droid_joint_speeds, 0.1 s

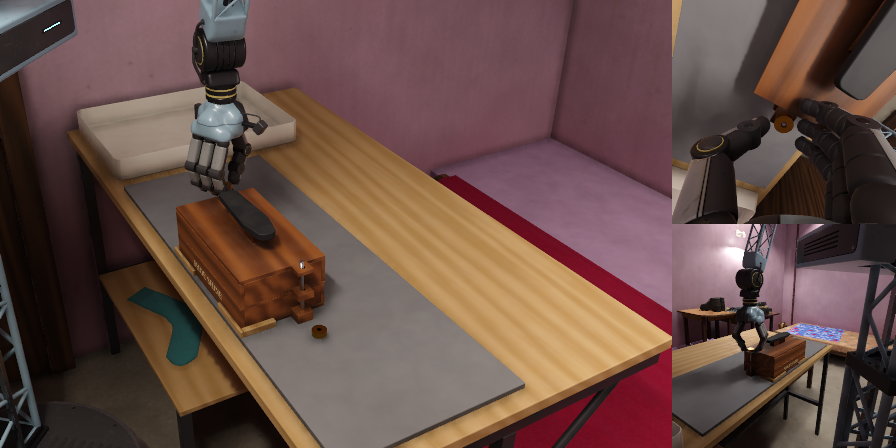R joints -22 61 25 124 87 -22 58, 391 337 148, -2 -2 -100, -34 -94 3, 36, tips 0 -31 176, 30 28 178, 0 29 178, -30 28 178. Torso joints 790. Camera 889 -1025 891, -16 85 -51, 98 20 2

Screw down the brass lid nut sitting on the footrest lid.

[-0.12, -0.05, -0.08, 0.04, -0.18, 0.02, -1.35, 0.77, 0.000, 0.000, 0.000, 0.000, 0.000, 0.000, 0.000, 0.000, 0.000, 0.000, 0.000, 0.000, -0.001]
